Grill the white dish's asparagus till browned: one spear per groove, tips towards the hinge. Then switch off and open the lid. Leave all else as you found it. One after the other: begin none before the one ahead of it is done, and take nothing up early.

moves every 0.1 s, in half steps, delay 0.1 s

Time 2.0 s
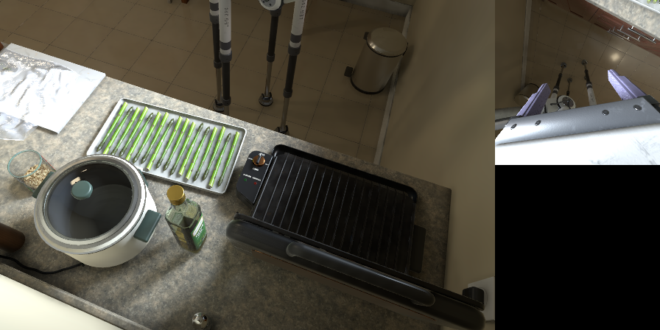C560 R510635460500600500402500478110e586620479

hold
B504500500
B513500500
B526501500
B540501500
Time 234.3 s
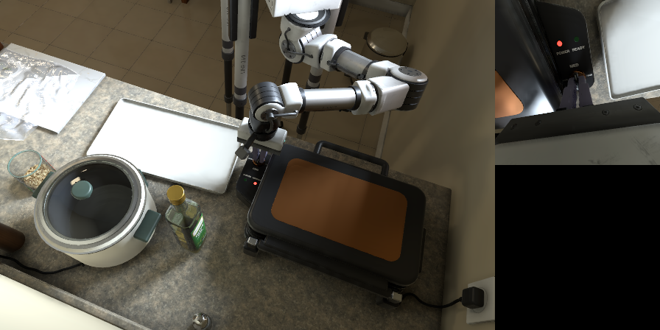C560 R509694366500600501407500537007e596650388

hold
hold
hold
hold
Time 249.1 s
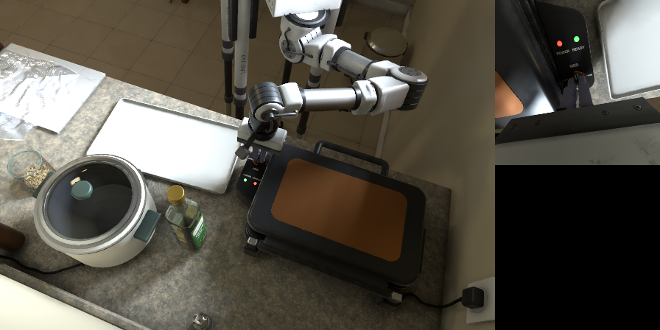C560 R509694366500600501407500537007e596650388

hold
hold
hold
hold
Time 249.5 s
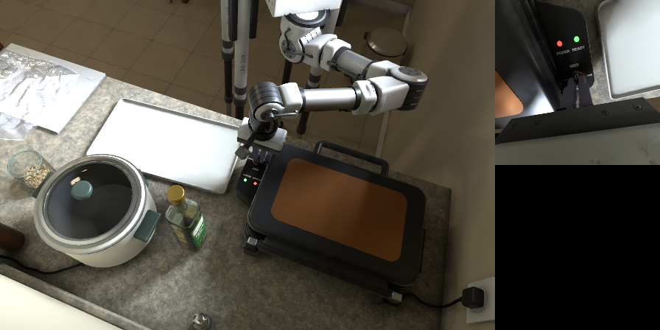C560 R509694366500600501407500537007e596650388

hold
hold
hold
hold
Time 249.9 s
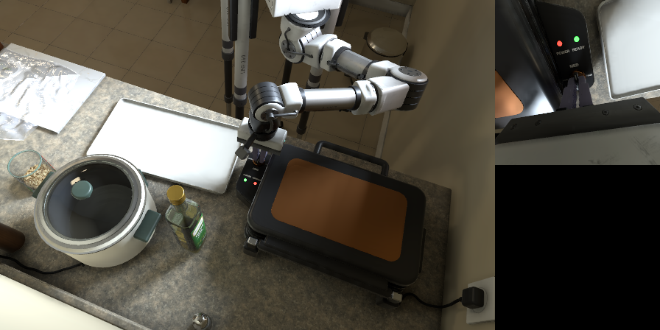C560 R509694366500600501407500537007e596650388

hold
hold
hold
hold
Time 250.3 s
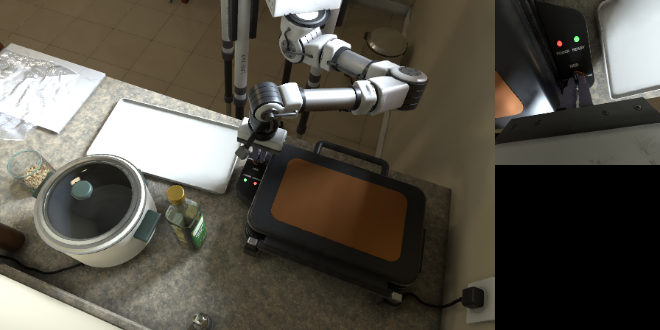C560 R509694366500600501407500537007e596650388

hold
hold
hold
hold
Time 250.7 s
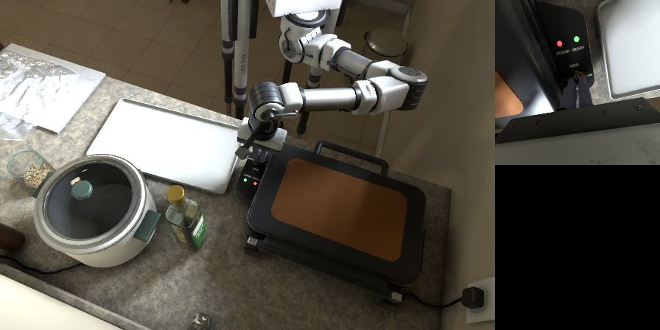C560 R509694366500600501407500537007e596650388

hold
hold
hold
hold
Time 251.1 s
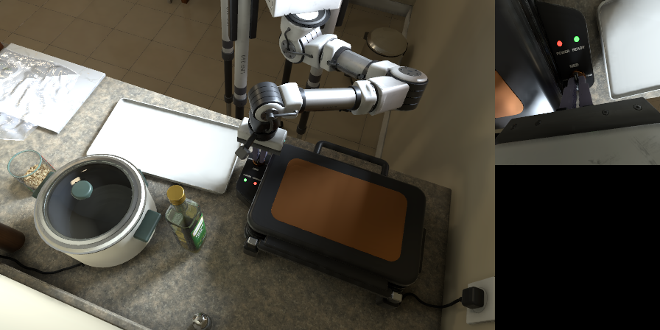C560 R509694366500600501407500537007e596650388

hold
hold
hold
hold
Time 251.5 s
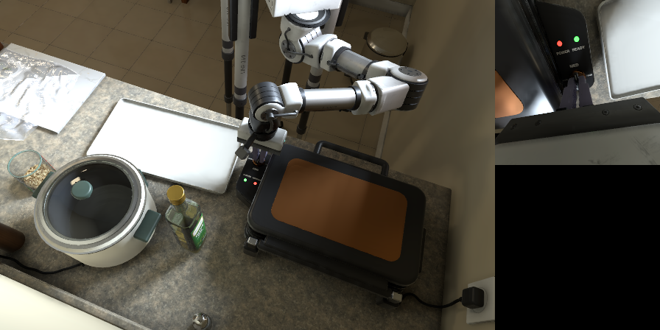C560 R509694366500600501407500537007e596650388

hold
hold
hold
hold
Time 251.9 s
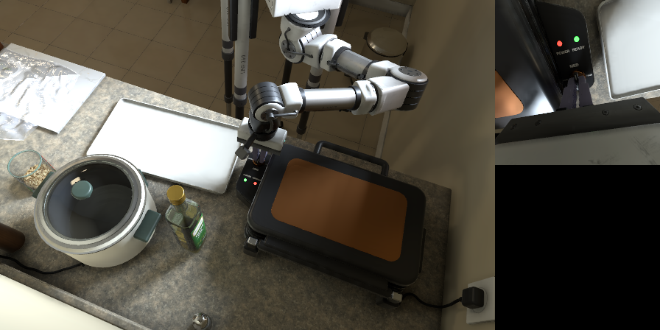C560 R509694366500600501407500537007e596650388

hold
hold
hold
hold
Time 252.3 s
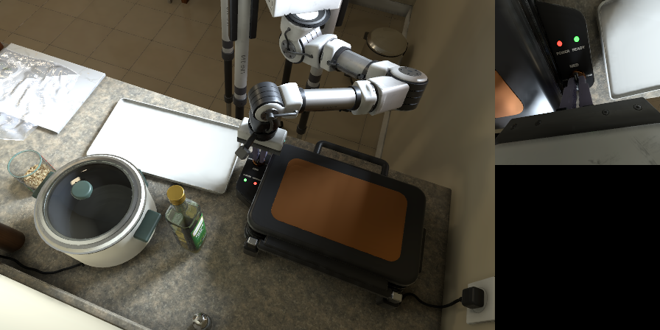C560 R509694366500600501407500537007e596650388

hold
hold
hold
hold
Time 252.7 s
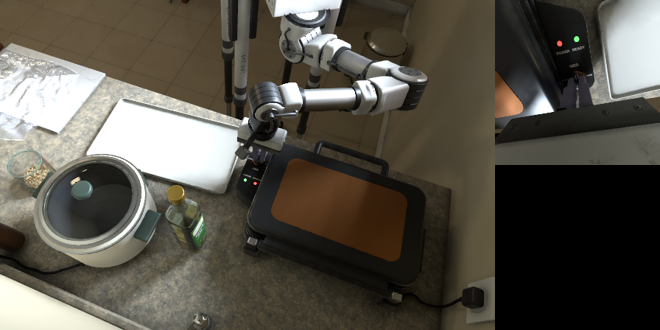C560 R509694366500600501407500537007e596650388

hold
hold
hold
hold
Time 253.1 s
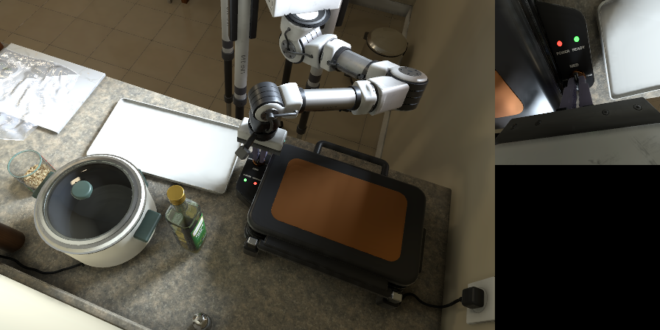C560 R509694366500600501407500537007e596650388

hold
hold
hold
hold
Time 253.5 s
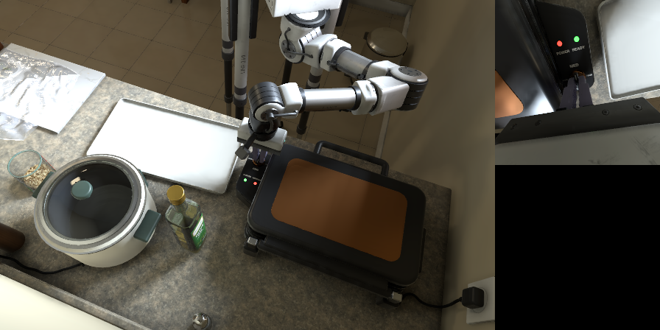C560 R509694366500600501407500537007e596650388

hold
hold
hold
hold
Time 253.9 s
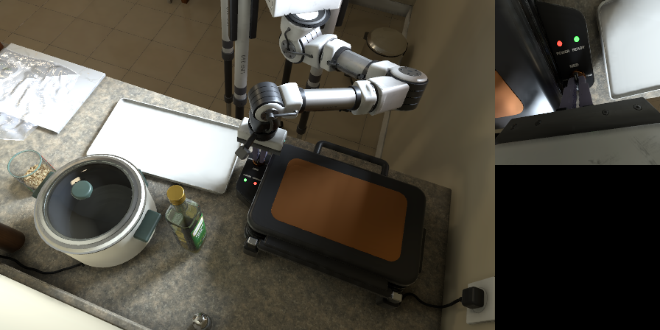C560 R509694366500600501407500537007e596650388

hold
hold
hold
hold
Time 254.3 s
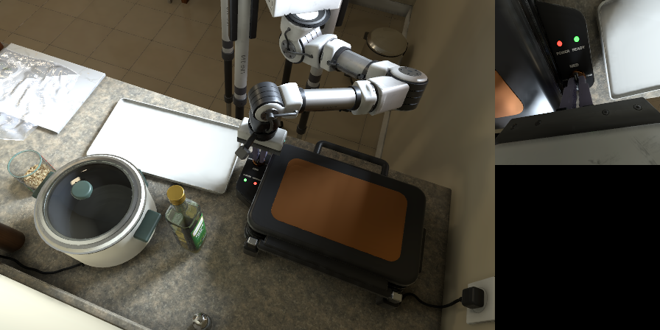C560 R509694366500600501407500537007e596650388

hold
hold
hold
hold
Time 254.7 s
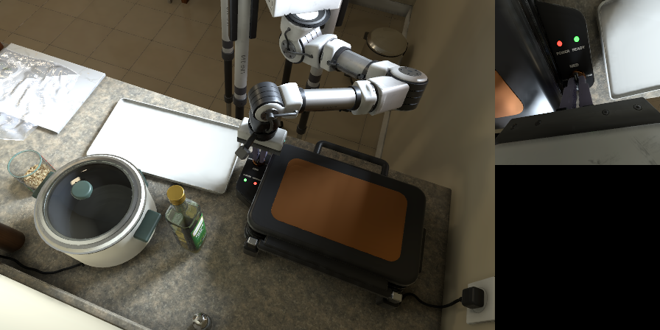C560 R509694366500600501407500537007e596650388

hold
hold
hold
hold
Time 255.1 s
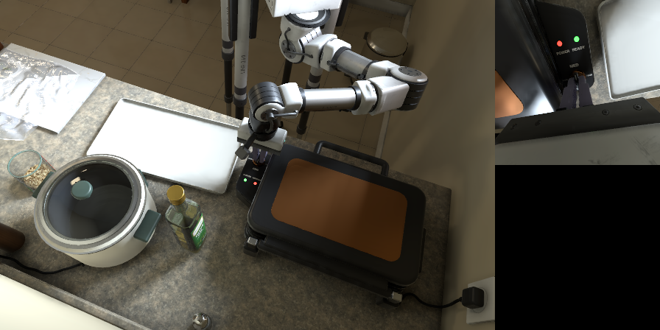C560 R509694366500600501407500537007e596650388

hold
hold
hold
hold
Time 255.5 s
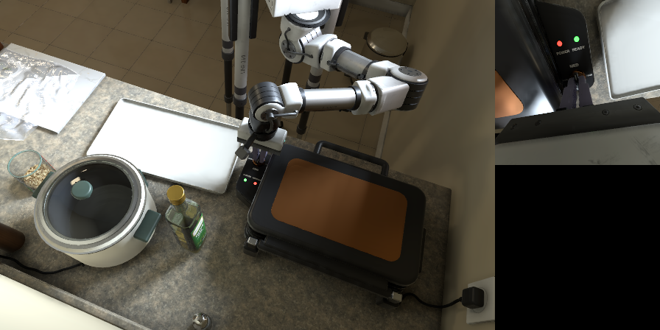C560 R509694366500600501407500537007e596650388

hold
hold
hold
hold
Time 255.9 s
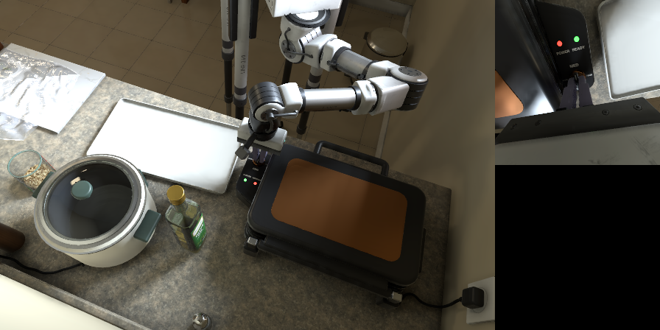C560 R509694366500600501407500537007e596650388

hold
hold
hold
hold
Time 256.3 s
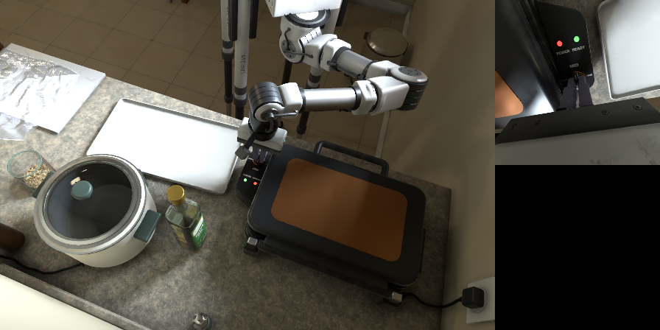C560 R509694366500600501407500537007e596650388

hold
hold
hold
hold
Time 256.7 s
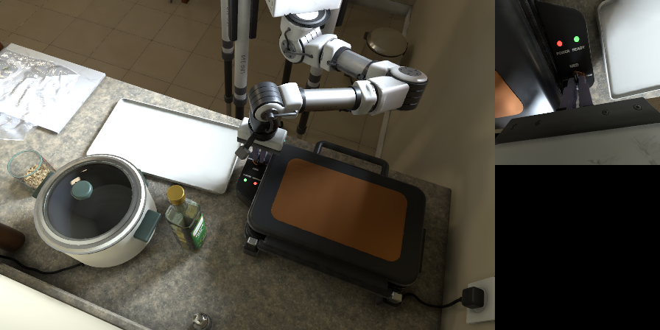C560 R509694366500600501407500537007e596650388

hold
hold
hold
hold
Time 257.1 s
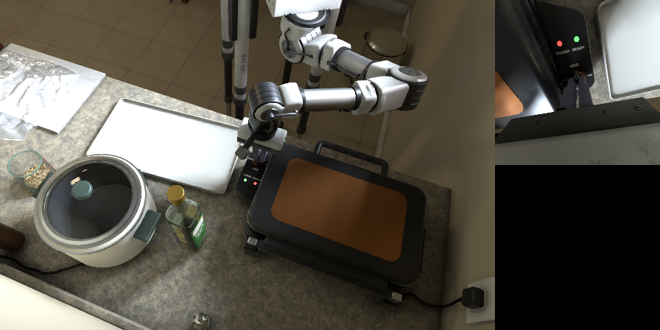C560 R509694366500600501407500537007e596650388

hold
hold
hold
hold
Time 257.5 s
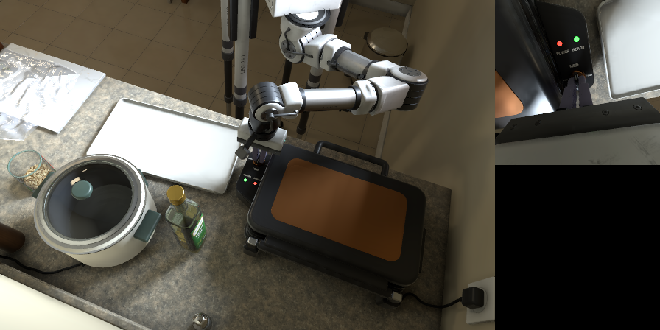C560 R509694366500600501407500537007e596650388

hold
hold
hold
hold
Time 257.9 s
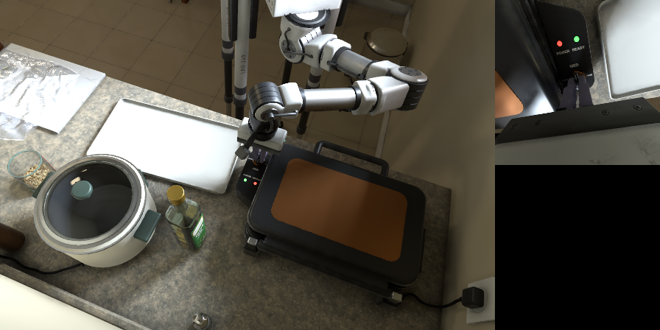C560 R509694366500600501407500537007e596650388

hold
hold
hold
hold
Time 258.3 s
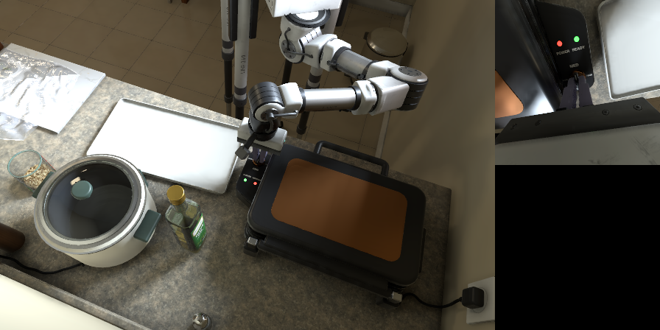C560 R509694366500600501407500537007e596650388

hold
hold
hold
hold
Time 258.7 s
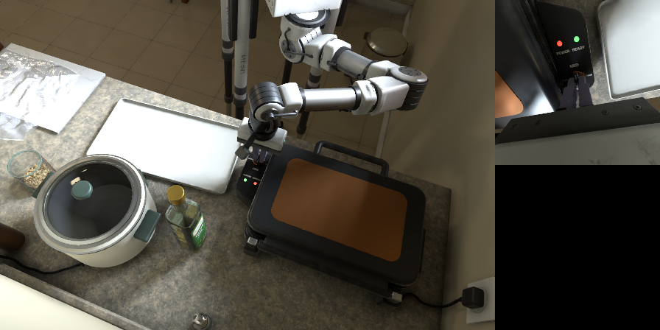C560 R509694366500600501407500537007e596650388

hold
hold
hold
hold
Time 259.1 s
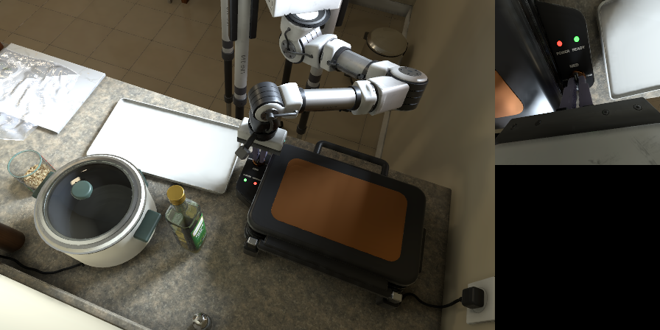C560 R509694366500600501407500537007e596650388

hold
hold
hold
hold
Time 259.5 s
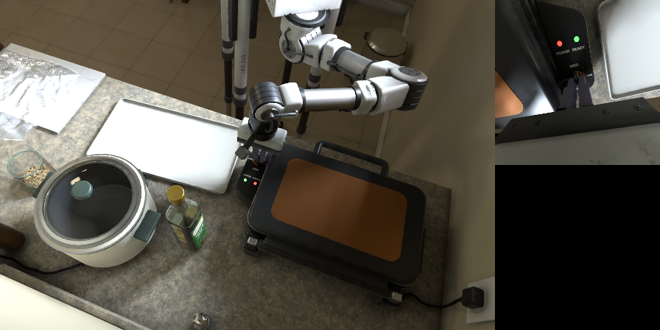C560 R509694366500600501407500537007e596650388

hold
hold
hold
hold
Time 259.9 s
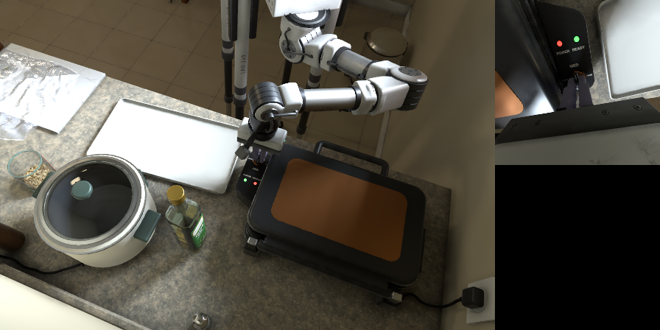C560 R509694366500600501407500537007e596650388

hold
hold
hold
hold
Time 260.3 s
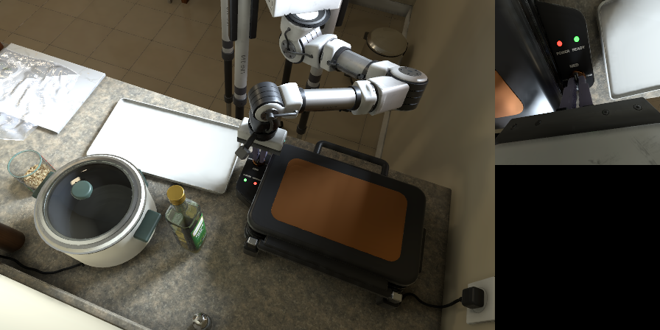C560 R509694366500600501407500537007e596650388

hold
hold
hold
hold
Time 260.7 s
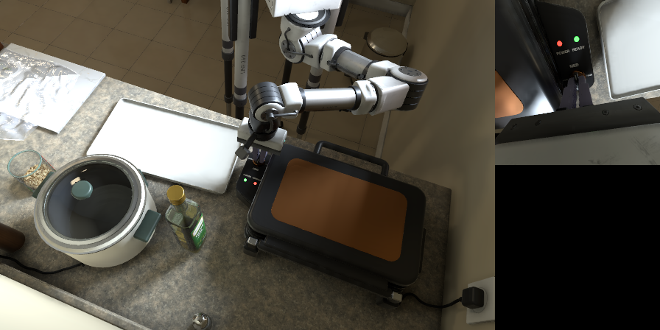C560 R509694366500600501407500537007e596650388

hold
hold
hold
hold
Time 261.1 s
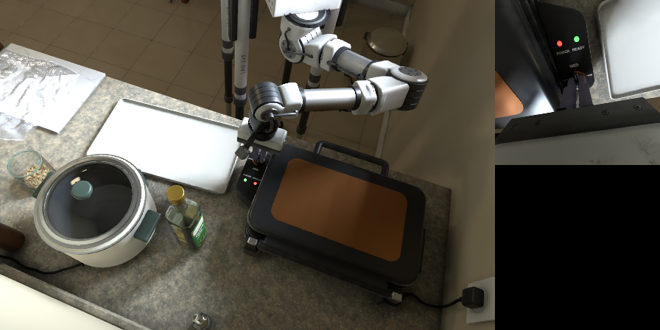C560 R509694366500600501407500537007e596650388

hold
hold
hold
hold
